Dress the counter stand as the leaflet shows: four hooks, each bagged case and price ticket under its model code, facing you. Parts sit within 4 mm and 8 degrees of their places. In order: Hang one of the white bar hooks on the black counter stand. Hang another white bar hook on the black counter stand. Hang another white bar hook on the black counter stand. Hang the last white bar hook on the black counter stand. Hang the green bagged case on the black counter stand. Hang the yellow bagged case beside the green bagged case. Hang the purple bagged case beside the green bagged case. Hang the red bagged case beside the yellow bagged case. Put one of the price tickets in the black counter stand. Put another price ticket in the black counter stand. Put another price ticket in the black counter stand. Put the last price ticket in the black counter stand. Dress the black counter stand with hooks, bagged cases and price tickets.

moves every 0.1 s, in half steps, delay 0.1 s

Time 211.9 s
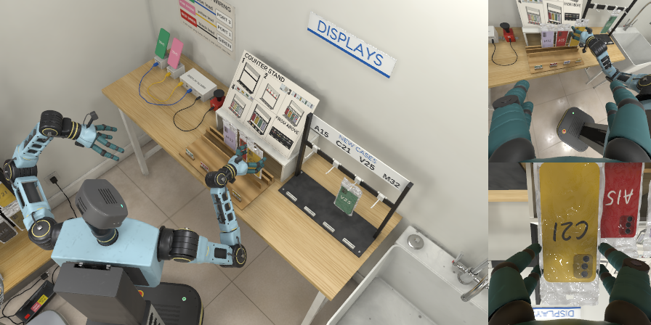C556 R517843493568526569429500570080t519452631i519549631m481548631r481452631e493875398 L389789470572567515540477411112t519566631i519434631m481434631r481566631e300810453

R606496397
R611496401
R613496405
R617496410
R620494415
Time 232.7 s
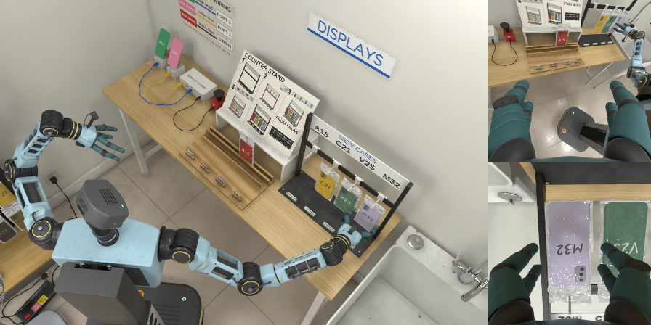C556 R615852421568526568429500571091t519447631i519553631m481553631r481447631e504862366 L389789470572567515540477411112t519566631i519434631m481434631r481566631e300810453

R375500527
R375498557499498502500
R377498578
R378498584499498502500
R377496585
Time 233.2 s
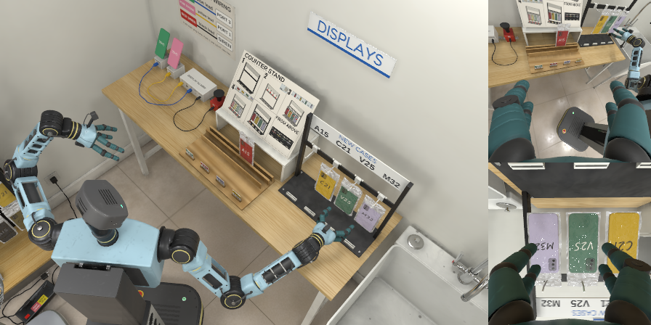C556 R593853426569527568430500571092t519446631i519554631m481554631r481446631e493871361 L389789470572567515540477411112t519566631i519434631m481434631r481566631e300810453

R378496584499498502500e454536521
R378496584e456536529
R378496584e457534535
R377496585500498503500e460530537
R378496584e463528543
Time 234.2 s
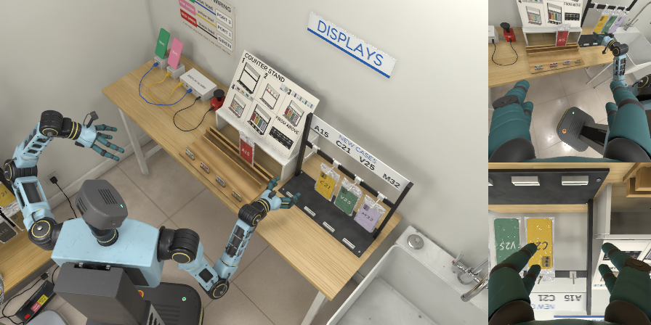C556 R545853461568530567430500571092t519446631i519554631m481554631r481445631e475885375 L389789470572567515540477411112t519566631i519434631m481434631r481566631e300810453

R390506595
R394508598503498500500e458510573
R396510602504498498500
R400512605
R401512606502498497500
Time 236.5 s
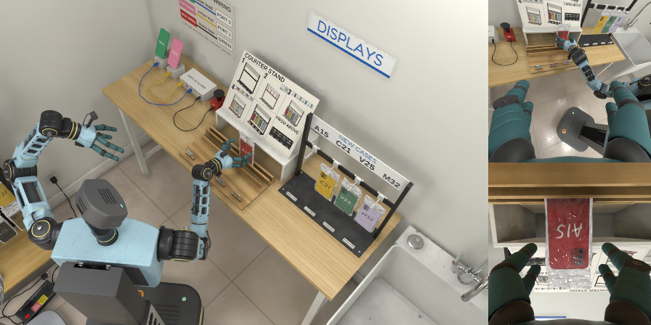C556 R500858512568526569429500570092t519446631i519554631m481554631r481445631e457884409 L388789470572567515540477411112t519566631i519434631m481434631r481566631e300810453

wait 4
R508498506
R519498514
R528498523
R533498527
R531500528
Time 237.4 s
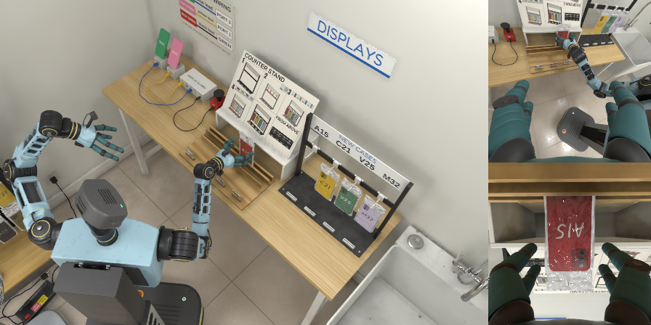C556 R502858514568526568429500571092t519446631i519554631m481554631r481445631e458884411 L388789470572567515540477411112t519566631i519434631m481434631r481566631e300810453

R528498526
R520498517
R510498507
hold
Rt500506500i500494500m500494500r500505500
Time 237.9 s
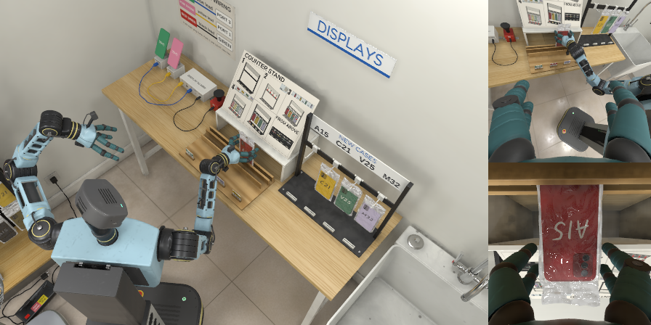C556 R508858519568526568429500571092t519446631i519554631m481554631r481445631e461882415 L388789470572567515540477411112t519566631i519434631m481434631r481566631e300810453

Rt500513500i500488500m500488500r500511500
Ri500488500m500488500r500511500
Rt499500500i500501500m500501500r500511500
Rt500504501i500494501m500495501r500503501
Rt500508501i500486501m500486501r500508501
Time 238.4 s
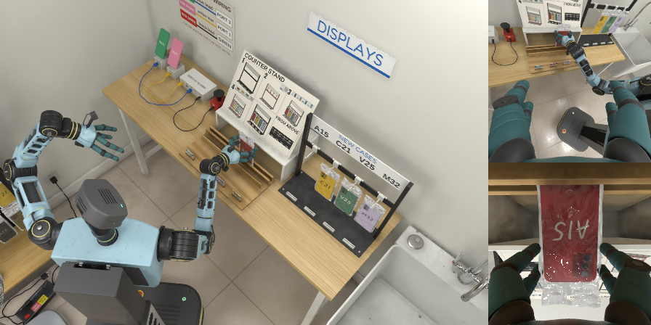C556 R508859519568526568429500571083t518452631i519551631m481551631r481453631e461882415 L388789470572567515540477411112t519566631i519434631m481434631r481566631e300810453

Rt500513500i500478500m500478500r500514500
Rr500517500
R501496498t500513500
R501480498
R500458497
R500436497
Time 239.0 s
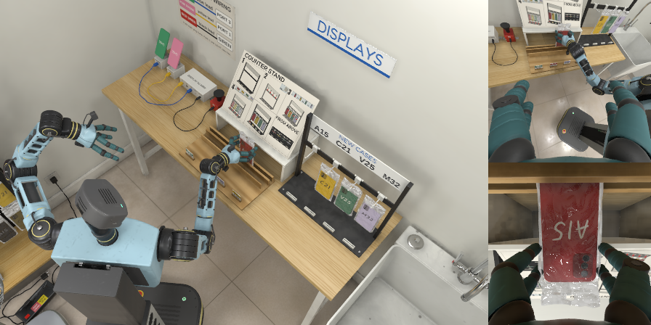C556 R508856519568526569429500570080t519452631i519549631m481549631r481452632e461881416 L388789470572567515540477411112t519566631i519434631m481434631r481566631e300810453

R496426495
R481432478
R468444456
R481462426
R510478403e499526452
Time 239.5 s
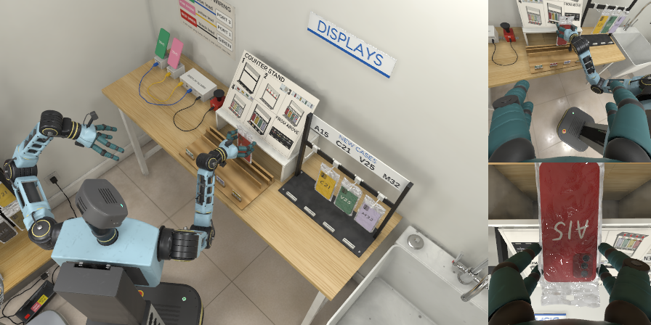C556 R504845515568526569429500570080t519452631i519549631m481549631r481452632e461879419 L388789470572567515540477411112t519566631i519434631m481434631r481566631e300810453

R549490394
R579498394
R595500396
R601500398
R602498399
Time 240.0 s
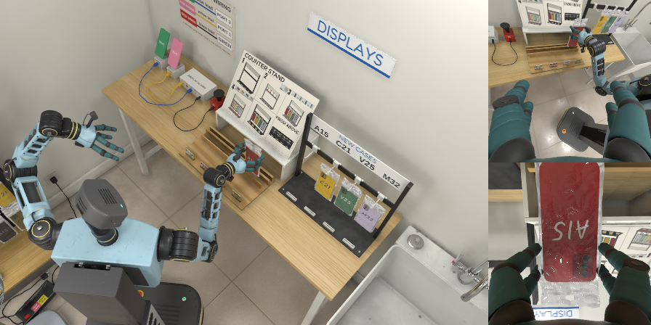C556 R516843495568526569429500570080t519452631i519549631m481549631r481452632e464884408 L388789470572567515540477411112t519566631i519434631m481434631r481566631e300810453

R603496402
R606494407
R612494416
R620492432e548488469
R625490449e554482485
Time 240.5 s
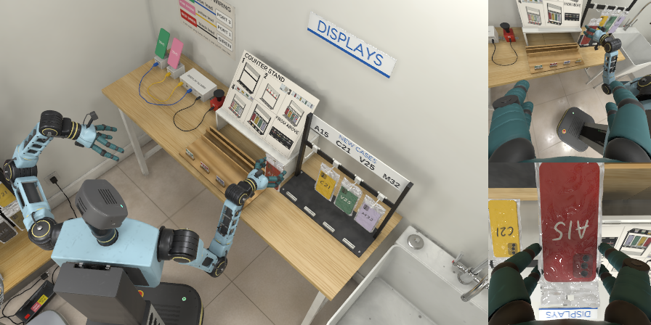C556 R537843476567526569429500570080t519452631i519549631m481548631r481452632e474885395 L388789470572567515540477411112t519566631i519434631m481434631r481566631e300810453

R618490478
R604490505
R576494522
R549496524
R527498517501502498500
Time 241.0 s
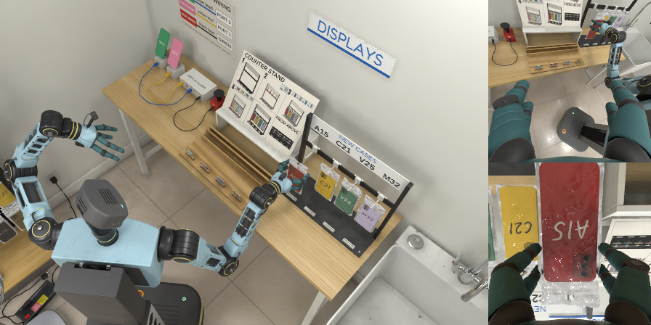C556 R559841474568526569429500570080t519452631i519549631m481548631r481452632e485881395 L389789470572567515540477411112t519566631i519434631m481434631r481566631e300810453

R512498511
R504498505
hold
hold
hold
R498498499
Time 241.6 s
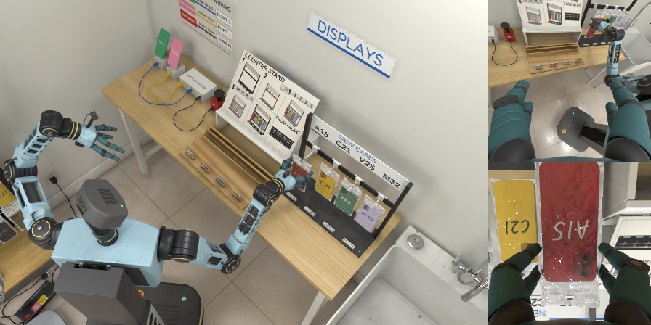C556 R561841477568525568429500571080t519452631i519549631m481548631r481452632e487879396 L389789470572567515540477411112t519566631i519434631m481434631r481566631e300810453

hold
hold
R496498499
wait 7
R506496505497500500500
R513496510
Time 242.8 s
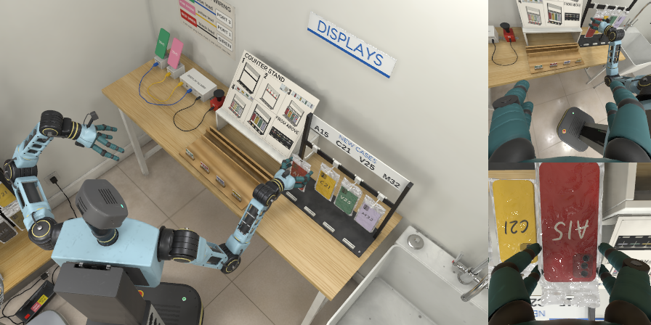C556 R561841477568526568429500571080t519452631i519549631m481548631r481452632e487879397 L389789470572567515540477411112t519566631i519434631m481434631r481566631e300810453

R518498516
R520500517
R518502519
R518504519
R520506520
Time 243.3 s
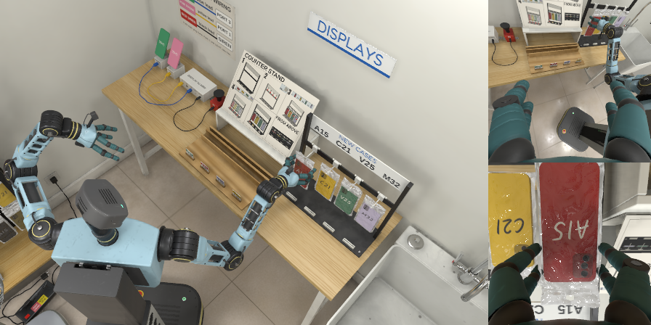C556 R565841481568527568429501571080t519452631i519549631m481548631r481452632e490877399 L389789470572567515540477411112t519566631i519434631m481434631r481566631e300810453

R522506521
R522506521
R520506520
R515502514
hold
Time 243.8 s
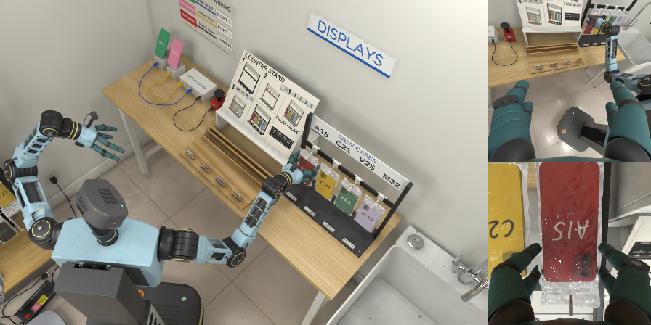C556 R570843485568527568429501571080t519452631i519549631m481548631r481452632e492875401 L389789470572567515540477411112t519566631i519434631m481434631r481566631e300810453

hold
hold
R497498498
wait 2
Rt500510500i500485500m500486500r500512500
Rt500503500i500495500m500495500r500504500
Rt500499500i500501500m500501500r500499500
Rt500497500i500503500m500503500r500497500
Rt500497500i500503500m500503500r500497500
hold
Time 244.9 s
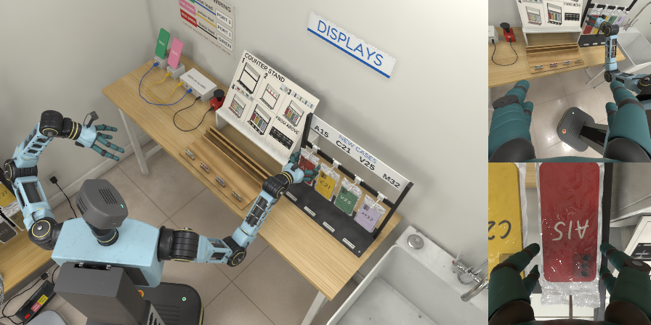C556 R570843486568527568429501571085t519450631i519551631m481551631r481450631e492874402 L389789470572567515540477411112t519566631i519434631m481434631r481566631e300810453

Rt500498500i500501500m500501500r500499500
hold
R497500498r500499500
R495516494
R488534489e478518489
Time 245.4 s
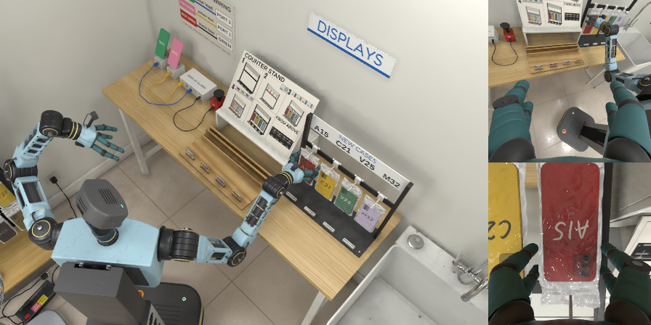C556 R570844486568527568429501571089t519447631i519553631m481552631r481448631e492874402 L389789470572567515540477411112t519566631i519434631m481434631r481566631e300810453

R478546476e465530474
R463548463e456536462
R443536443499498502500e448540449
R426520425498500503500t500507500i500494500m500494500r500505500
R416508412492500507500t500513500i500488500m500488500r500511500
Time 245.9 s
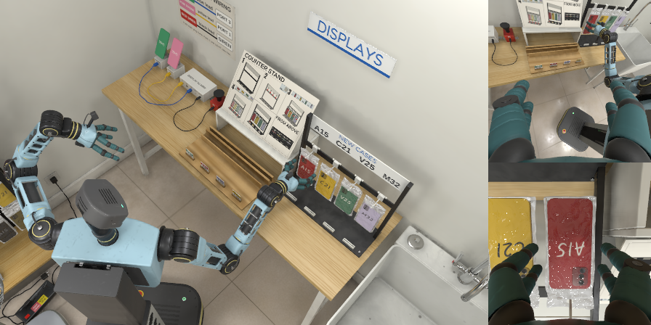C556 R562852478568527568429500570087t519449631i519552631m481551631r481449631e483882394 L389789470572567515540477411112t519566631i519434631m481434631r481566631e300810453

R412500410489500512500t500513500i500488500m500488500r500511500
R421498419484500515500t500512500i500488500m500488500r500511500
R435498434482500517500t500512500i500488500m500488500r500511500
R455498454486500515500t500512500i500488500m500488500r500511500
R473500473490500510500t500512500i500488500m500488500r500512500
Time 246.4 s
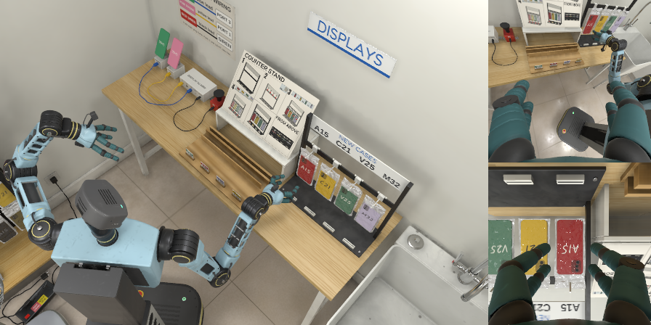C556 R547853463565539565429501571049t519469631i519534631m481534631r481465632e477885384 L389789470572567515540477411112t519566631i519434631m481434631r481566631e300810453

R485498486495500506500t500512500i500488500m500488500r500512500
Rt500512500i500488500m500488500r500513500
Rt500505500i500488500m500489500r500513500
Rt500504500i500495500m500495500r500506500
Rt500502500i500495500m500495500r500505499
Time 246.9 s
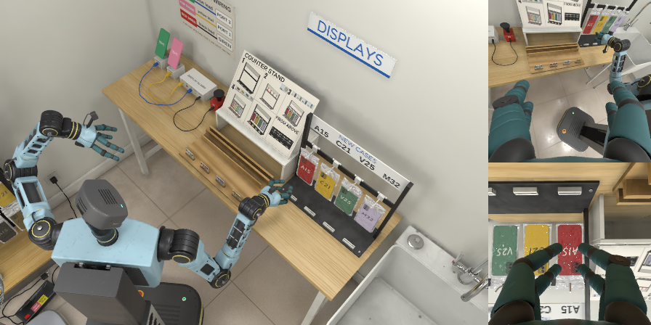C556 R546853461564542564429500571020t519482631i519519631m481519631r481481632e478885384 L389789470572567515540477411112t519566631i519434631m481434631r481566631e300810453

Rt500504499i500496498m500495498r500505498
R500498497t500502500i500496499m500496499 L500498497
R500490497t500500501i500499500m500499500r500501500e496492505 L500490497e500492500
R500480497t500499501m500501501e496480505 L500480497e500482500
R498466499t500499500e496466505 L497466498e500468500
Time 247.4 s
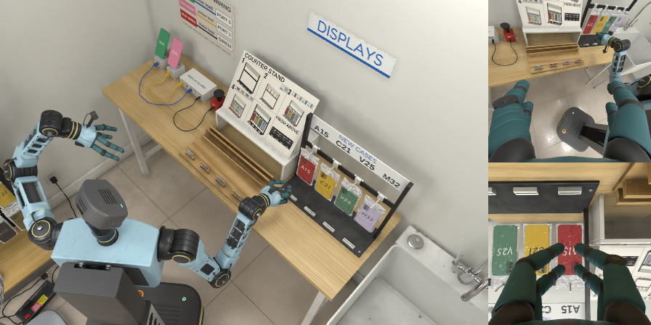C556 R546852461564542564429500571014t519485631i519515630m481515631r481485630e478884384 L389788470572567515540477411112t519566631i519434631m481434631r481566631e300810453

R498454499e499454502 L497456498e500456500
R498442499e503446502 L497444498e502446501
R500432497e508440506 L500434497e504438501
R500432497e508440506 L500432497e506438502
R500436497e505442504 L500436497e503440502
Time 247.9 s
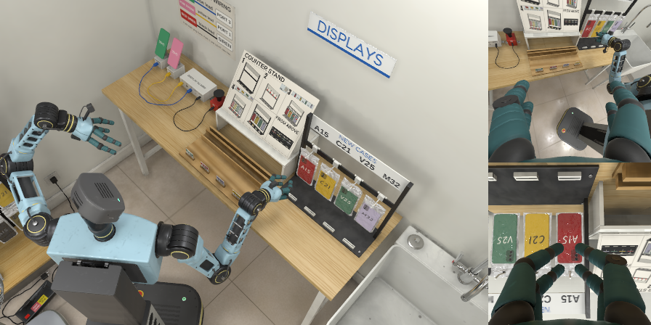C556 R546842461564542564429500571015t519484631i519515631m481516631r481484631e478876385 L388778470572567515540477411112t519566631i519434631m481434631r481566631e300801454

R500442497e502444501 L500442497e502444501
R498444499e502444501 L500444497e500444500
R498442499e502444501 L498444496e500444500
R498444499e500444500 L498444496e500446500
R500442497e502444501 L497444498e500446500
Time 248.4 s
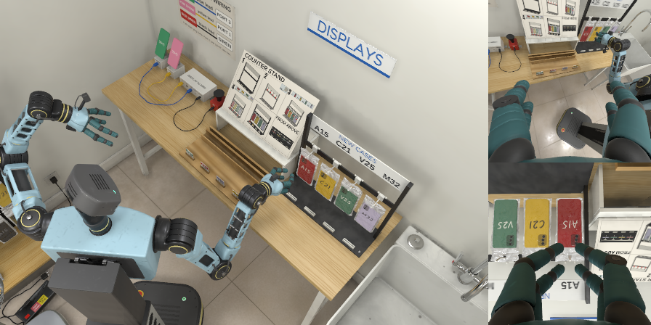C556 R546830461564542564429500571015t519484631i519515631m481516631r481484631e478864385 L389766470572567515540477411112t519566631i519434631m481434631r481566631e301789454

R500446497e500446500 L498446499e500446500
R500446497e500446500 L498446499e500448500
R498444499e499446502 L500444497e502446501
R497442498e500444503 L500442497e502444501
R497444498e499444502 L498444496e500446500
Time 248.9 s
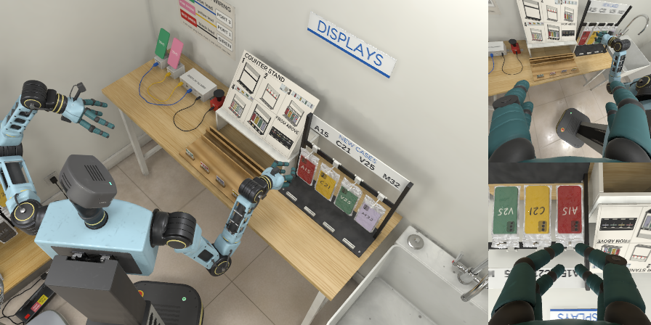C556 R546819461564542564429500571015t519484631i519515631m481516631r481484631e479853385 L389755470572567515540477411112t519566631i519434631m481434631r481566631e301778454

R498444496e500444500 L498446496e500446500
R500446497e500444500 L498446496e500446500
R500446497e500444500 L498446499e500446500
R500444497e502444501 L498444499e500446500
R498444499e502444501 L498446499e500446500
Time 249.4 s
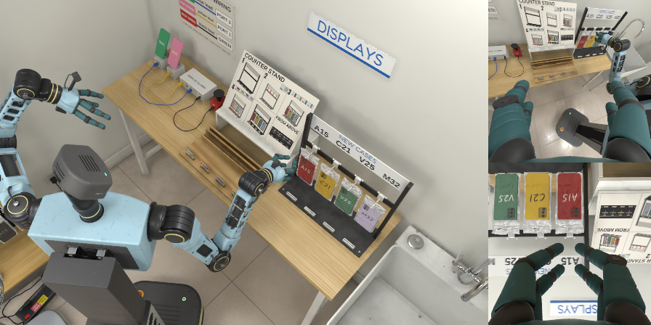C556 R546808461564542564429500571015t519484631i519515631m481516631r481484631e478842385 L389744470572567515540477411112t519566631i519434631m481434631r481566631e301766454

R498444499e502444501 L498444496e500446500
R498444499e500444503 L498446496e500446500
R498446496e499446502 L498446496e500448500
R498452496e496448499 L498452496e497452500
R498462496e491454496 L500462497e496460499
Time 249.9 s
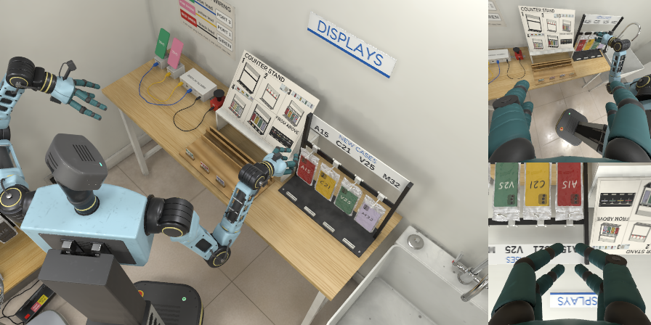C556 R546797461564542564429500571015t519484631i519515631m481516631r481484631e478831385 L389733470572567515540477411112t519566631i519434631m481434631r481566631e301755454

R500474497e492466497 L500474497e496472499
hold
L497494498
hold
hold
hold
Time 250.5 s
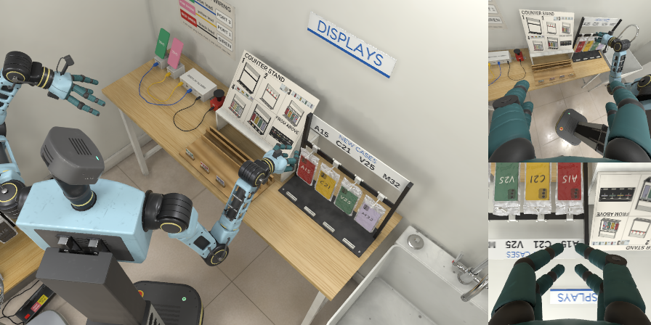C556 R546793461564542564429500571015t519484631i519515631m481516631r481484631e477825385 L389729470572567515540477411112t519566631i519434631m481434631r481566631e300750453

R497498498
R494504505501500506500
R484518518504502518500e504498508
R473538537509504534500e506498512
R457558555513508552500e508498516
R440580567514512568500e508498523
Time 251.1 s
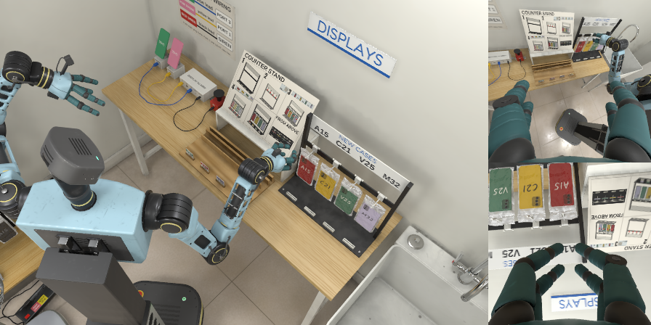C556 R543797465560547565431490571015t519484631i519515631m481516631r481484631e477825386 L389729470572567515540477411112t519566631i519434631m481434631r481566631e300750453

R420596578514520582500e507496530
R400610580508528593500e508494533
R383620577500538600500e509492539
R368628567489548602500e510490540
R359632552479558599500e511490543
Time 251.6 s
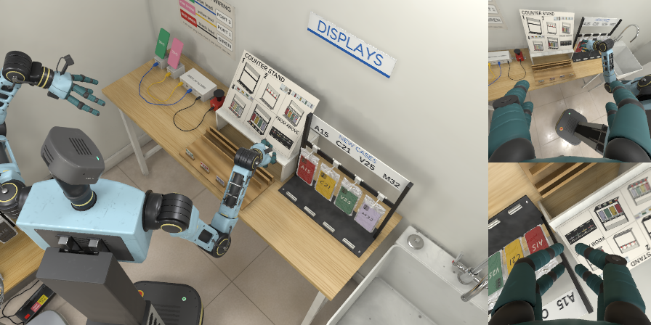C556 R525818481536572560463451579015t519484631i519515631m481516631r481484631e478824391 L389729470572567515540477411112t519566631i519434631m481434631r481566631e300750453

R356632533469570592500e511488543
R360626511459578579500e511488543
R371618489451584563500e509488542
R386608472448588546500e507488540
R405596460447588528500e507488535
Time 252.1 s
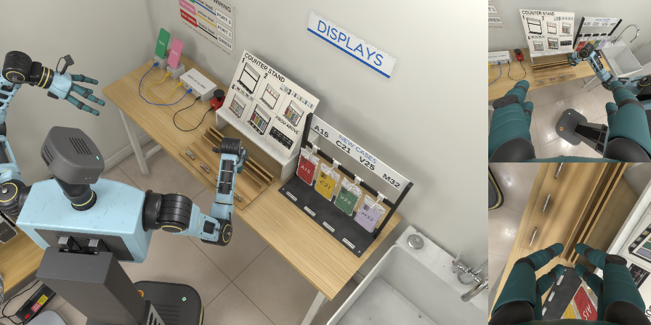C556 R497845486510595528534470589015t519484631i519515631m481516631r481484631e480822399 L389729470572567515540477411112t519566631i519434631m481434631r481566631e300750453

R424582451449584515500e506488532
R442566447453576503500e506488529
R458552449461566496500e505490524
R471538456470554490500e503492520
R482526467477540490500e502494514
